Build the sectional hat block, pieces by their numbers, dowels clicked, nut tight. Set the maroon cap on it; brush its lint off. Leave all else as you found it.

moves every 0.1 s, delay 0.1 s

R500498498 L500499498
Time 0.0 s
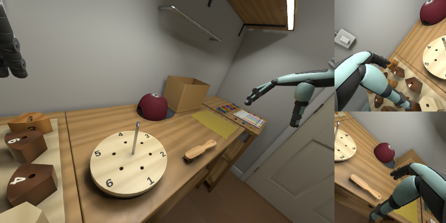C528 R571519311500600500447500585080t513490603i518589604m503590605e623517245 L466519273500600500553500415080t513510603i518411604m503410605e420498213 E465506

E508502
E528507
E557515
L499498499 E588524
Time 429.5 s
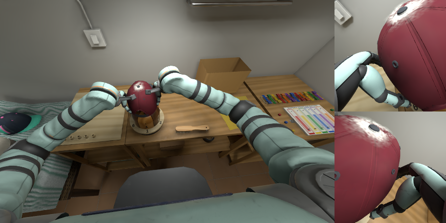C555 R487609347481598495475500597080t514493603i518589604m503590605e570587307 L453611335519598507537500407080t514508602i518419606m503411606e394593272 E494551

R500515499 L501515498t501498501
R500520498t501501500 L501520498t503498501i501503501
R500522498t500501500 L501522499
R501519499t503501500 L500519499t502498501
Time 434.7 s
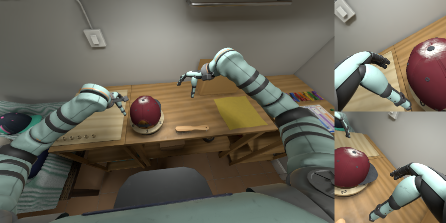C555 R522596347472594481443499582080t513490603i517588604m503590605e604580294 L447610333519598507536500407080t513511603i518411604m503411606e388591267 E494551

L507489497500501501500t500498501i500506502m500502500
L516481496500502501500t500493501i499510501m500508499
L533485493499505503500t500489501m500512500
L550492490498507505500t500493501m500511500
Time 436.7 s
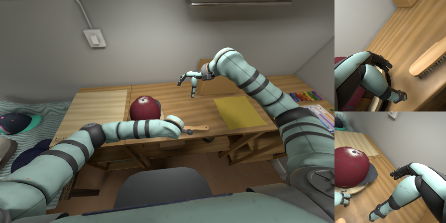C555 R522596347472594481443499582080t513490603i517588604m503590605e604580294 L507641322500600500506500400060t513497604i517424605m503424605e434598288 E494551

hold
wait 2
L498498499
hold
hold
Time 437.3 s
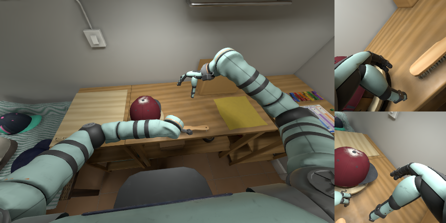C555 R522596347472594481443499582080t513490603i517588604m503590605e604580294 L506641322500600500506500400060t513497604i517424605m503424605e433598288 E494551

hold
B500496500
B500483500
L501499499 B500468500
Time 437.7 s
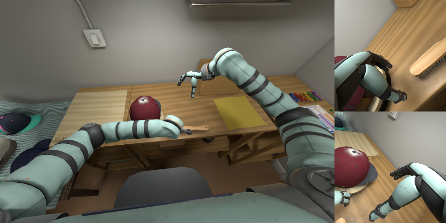C555 R523596347472594481443500582080t513490603i517588604m503590605e604580294 L507641322500600500506500400060t513497604i517424605m503424605e434598288 E494551

B500458500
B500456500
B500464500
R496498499500500500500 B500479500
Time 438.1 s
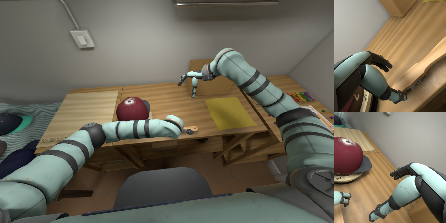C555 R522596347471594481443499582080t513490603i517588604m503590605e600580294 L506641322499600500506500400060t513497604i517424605m503424605e430598288 E494551

R488497498
hold
hold
hold
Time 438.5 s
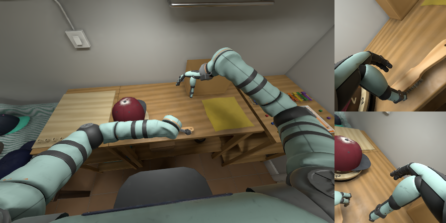C555 R521596347472594481443500582080t513490603i517588604m503590605e604580295 L506641322501600500506500400060t513497604i517424605m503424605e433598288 E494551

hold
hold
hold
hold
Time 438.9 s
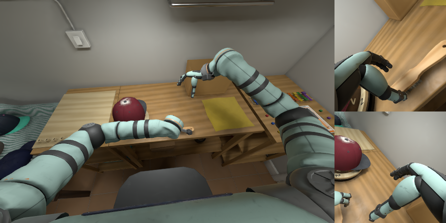C555 R522596347471594481443499582080t513490603i517588604m503590605e602580294 L506641322500600500506500400060t513497604i517424605m503424605e432598288 E494551

hold
hold
L500502499
L500505499
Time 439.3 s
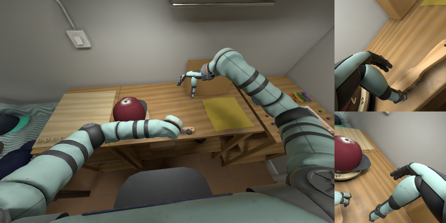C555 R523596347472594481443499582080t513490603i517588604m503590605e604580294 L507641322500600500506500400060t513497604i517424605m503424605e434598288 E494551

hold
hold
hold
L497511502501501499500
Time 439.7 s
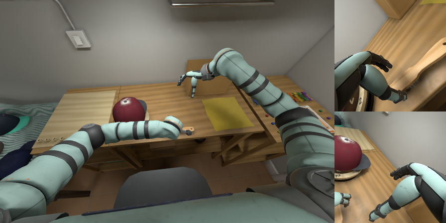C555 R522596347471594481443499582080t513490603i517588604m503590605e603580294 L506643322500600500506500400060t513497604i517424605m503424605e433598288 E494551

L495523504
L496523502500501500500
L498517500
L499508499
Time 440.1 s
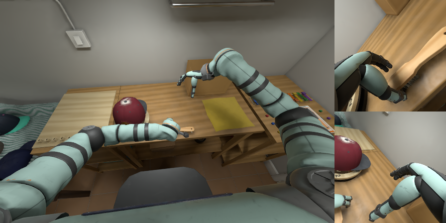C555 R522596347471594481443499582080t513490603i517588604m503590605e604580294 L505652323500600500505500400060t513497604i517424605m503424605e432600286 E494551

hold
hold
Lt500497500i500502500m500503500
Lt500495500i500505500m500505500
L500499499t500495500m500505500
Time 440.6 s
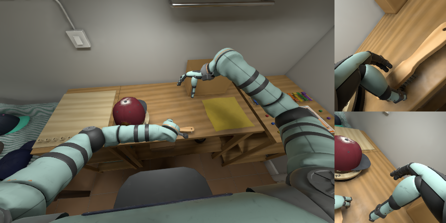C555 R522596347471594481443499582080t513490603i517588604m503590605e604580294 L505653323500600500505500400058t513496604i517425605m503425605e432600286 E494551

Lt500495500i500505500m500505500
Lt500495500i500505500m500505500
Li500505500m500505500
Lt500496500i500505500m500505500
